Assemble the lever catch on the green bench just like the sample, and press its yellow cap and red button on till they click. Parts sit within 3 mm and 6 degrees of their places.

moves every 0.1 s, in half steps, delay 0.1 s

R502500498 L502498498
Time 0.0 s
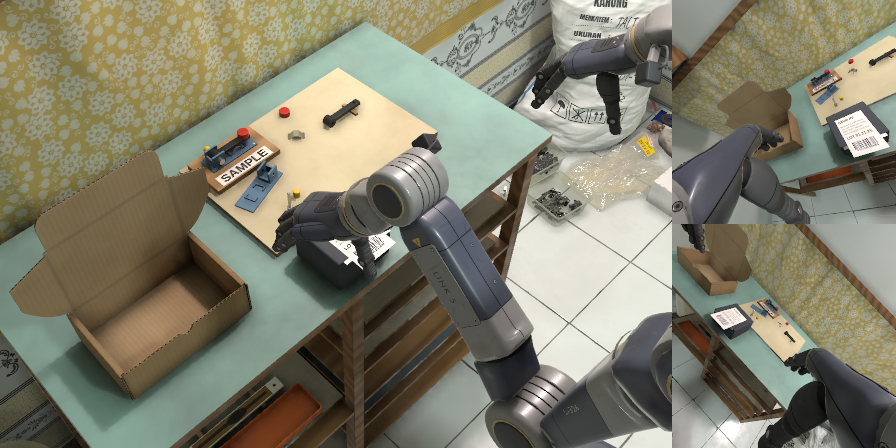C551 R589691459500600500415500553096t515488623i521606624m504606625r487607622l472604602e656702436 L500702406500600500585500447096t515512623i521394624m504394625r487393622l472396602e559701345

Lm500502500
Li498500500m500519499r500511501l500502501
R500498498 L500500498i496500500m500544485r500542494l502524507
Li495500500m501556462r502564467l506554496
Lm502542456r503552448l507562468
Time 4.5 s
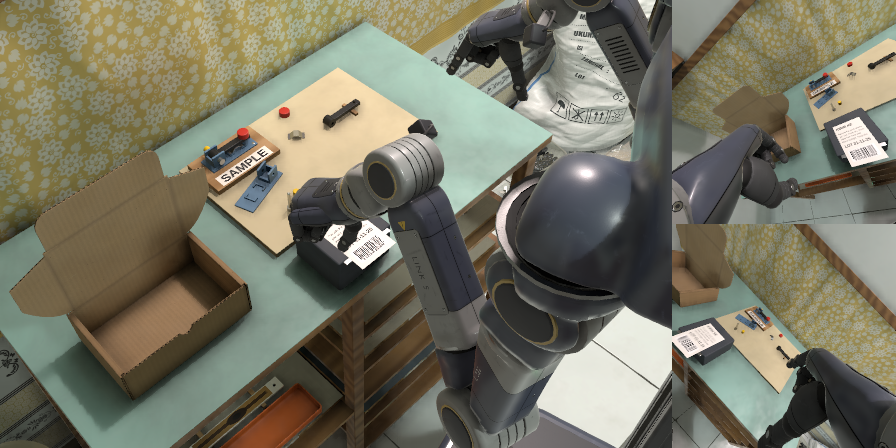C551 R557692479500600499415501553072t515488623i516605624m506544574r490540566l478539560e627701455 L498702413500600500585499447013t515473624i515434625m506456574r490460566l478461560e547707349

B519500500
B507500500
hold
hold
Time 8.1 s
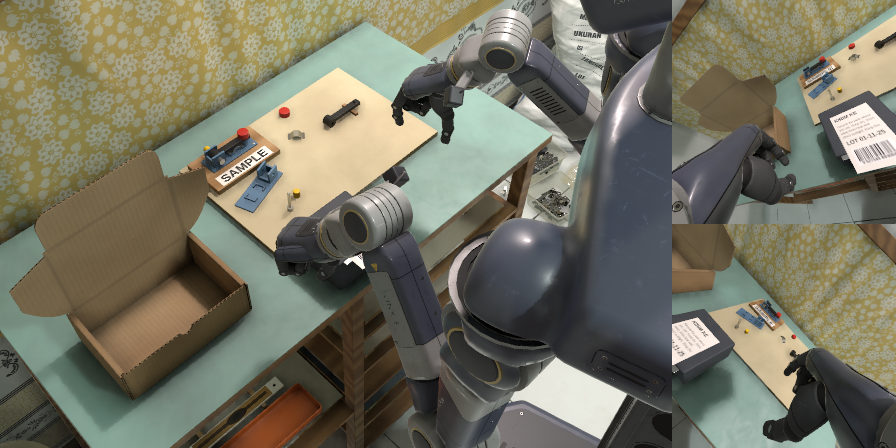C551 R534722485501600500414501552045t515506625i515586626m506544574r490540566l478539560e614724468 L493727416500600500585500447007t515468624i516437625m506457574r490460566l479461559e539731354

R408530511500496502500t500511500i500490500e459480545
R408530511t500508500i500495500e453480541
R408530511502498502500t500502500i500496500e449480537
R408530513502498502500t500502500i500498500e445480530
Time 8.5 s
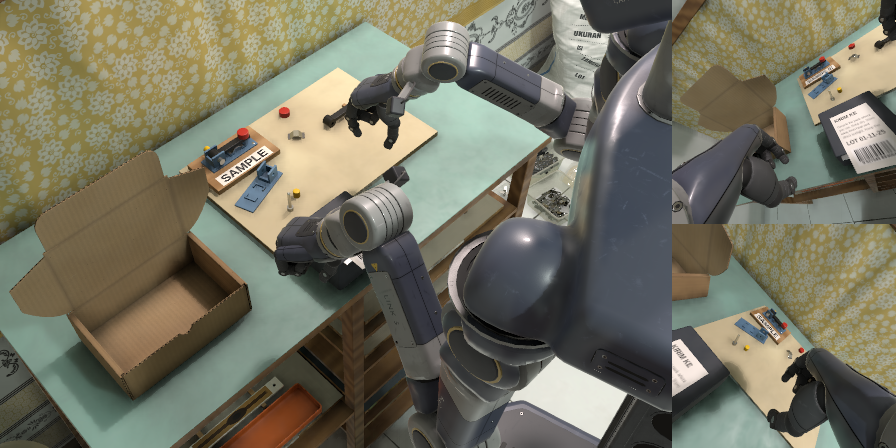C551 R514730487501600499413501550027t515518625i515576626m506544574r490540566l478539560e604720478 L493727416500600500585500447011t515471624i516435626m506457574r490460566l479461560e539731354

R410530511502498502500i500495499e443478526
R410530511502498504500t500508499i501490499m500500498r500500498l501500498e441476522
R408530513500498504500t500501500i499500500m500500501r500499500l501500500
R408530513500496502500i500503501m500500501r500500501
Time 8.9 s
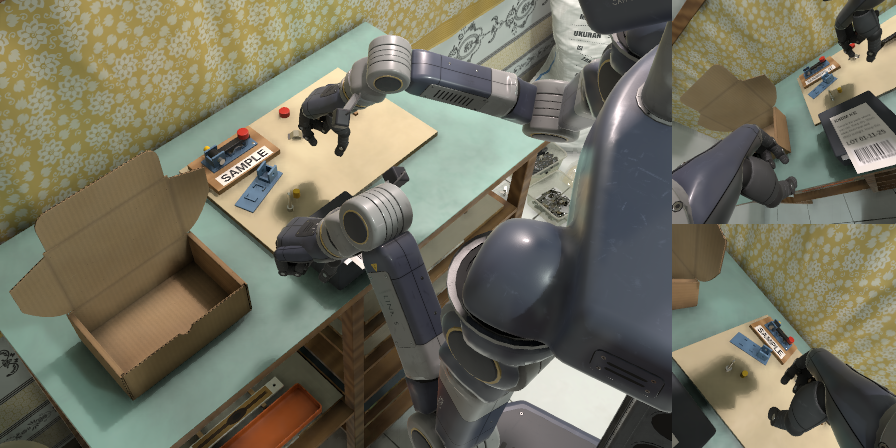C551 R493737490501600500412501548019t515522624i516569625m506543573r490540565l479539559e591714485 L493727416500600500585500447011t515471624i516435626m506457574r490460566l479461560e539732354

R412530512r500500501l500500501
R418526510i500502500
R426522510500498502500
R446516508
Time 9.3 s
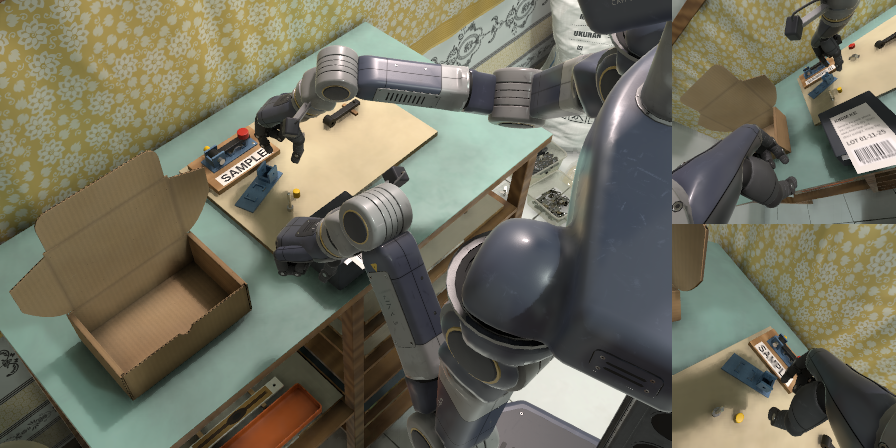C551 R474744493501600500412501547024t515520625i515574626m506543575r490540566l479539560e575708486 L493727416500600500585500447011t515471624i516435626m506457574r490460566l479461560e539732354

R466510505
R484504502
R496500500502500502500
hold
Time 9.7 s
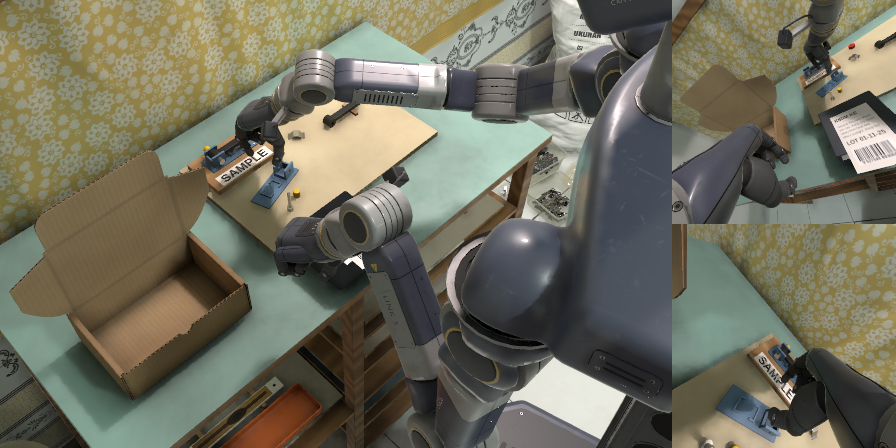C551 R467746494501600500411501546024t515520625i515574625m506543575r490540566l479539560e568705485 L493727416500600500585500447011t515471624i516435626m506457574r490460566l479461560e539732354

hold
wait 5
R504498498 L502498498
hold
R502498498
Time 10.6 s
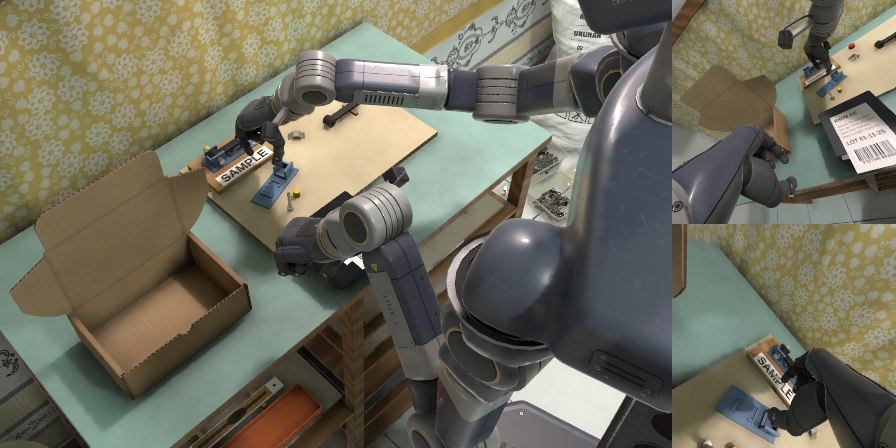C551 R467746494500600500411500546024t515520625i515574625m506543575r490540566l479539560e569705485 L493727416500600500585500447011t515471624i516435626m506457574r490460566l479461560e539732354

hold
hold
R510498500e508498506
R520498501
R528500501500502500500
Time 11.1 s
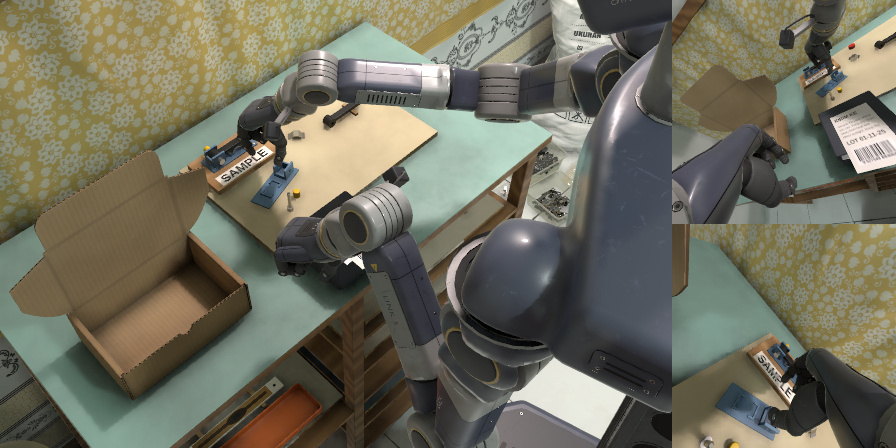C551 R469746494500600500411500546024t515520625i515574625m506543575r490540566l479539560e569705486 L493727416500600500585500447011t515471624i516435626m506457574r490460566l479461560e539732354

R532500503500504500500
R530500503
R524500501498502500500
hold
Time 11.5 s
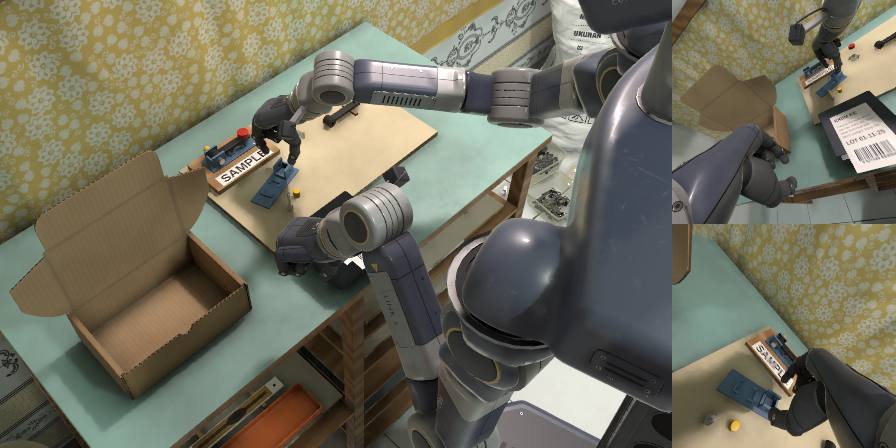C551 R475746494500600500412500548024t515520625i515574625m506543575r490540566l479539560e575708486 L493727416500600500585500447011t515471624i516435626m506457574r490460566l479461560e539731354

R504498498500500500500
hold
hold
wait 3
R500512498
